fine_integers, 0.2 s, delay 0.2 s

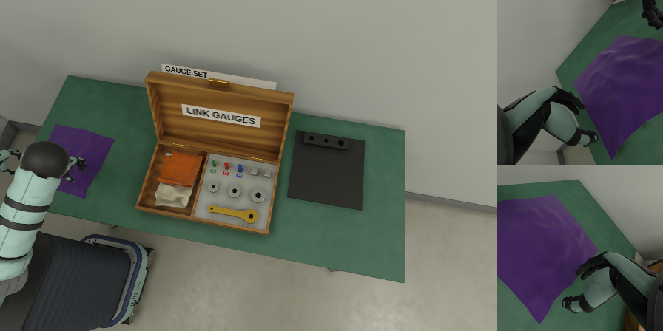R 396 -115 85, -27 0 -96, 96 0 -27, 44, tips 13 11 104, 18 68 106, 3 68 105. L 382 111 93, -8 0 -100, -100 0 8, 43, tips 12 -11 105, 18 -68 105, 3 -67 105. Base. Camera 167 -817 1107, 35 7 -93, 20 -98 0
39622,-11491,8466,-20754,-20735,2819,4426,1266,1098,10425,1774,6760,10555,300,6807,10539,38175,11101,9338,21806,-21850,-846,4346,1234,-1143,10468,1808,-6750,10505,328,-6746,10523,0,0,0

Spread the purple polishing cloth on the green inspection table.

40996,-11831,9393,-21895,-21877,662,4447,1278,1077,10424,1771,6727,10556,304,6816,10538,41495,10970,9617,22096,-22135,-169,4333,1248,-1208,10466,1805,-6768,10505,334,-6740,10517,0,25,0
